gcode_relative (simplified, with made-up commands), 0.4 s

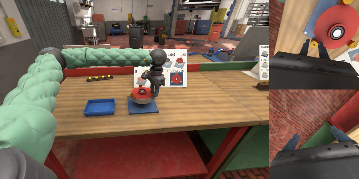R 660 -560 223, 0 0 -100, 0 100 0, 110. L 691 242 111, 0 0 -100, 58 82 0, 31. Head 31 32. Camera 138 44 501, 72 43 -54, 51 -86 -1

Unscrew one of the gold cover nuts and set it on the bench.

T2 G91 G1 X0.4 Y0.1 Z-0.2 A0.0 B0.0 C-0.2 S0.2
